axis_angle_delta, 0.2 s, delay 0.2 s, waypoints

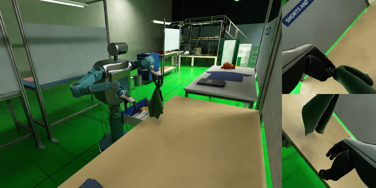R 526 -300 932, 0 0 -100, 97 26 0, 44, tips 15 17 124, 21 76 125, 4 76 125. L 651 -105 1094, 24 -4 -97, -96 17 -24, 0, tips 15 -35 124, 21 -48 125, 4 -45 124. Base. Camera 1232 -1056 1435, -59 74 -34, 79 61 -3

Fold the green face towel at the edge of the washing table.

right position: 0.0 0.0 0.0; gripper: 4.5; thumb: 0.0 -0.1 0.0; index: 0.0 0.1 0.0; middle: -0.1 0.1 0.0
left position: -0.1 0.0 0.1; rotation: -0.08 0.00 -1.00 0.5; thumb: 0.6 -3.8 -1.9; index: -0.4 2.5 -1.5; middle: 0.1 1.1 -0.7
base: 0.0 0.0 0.0
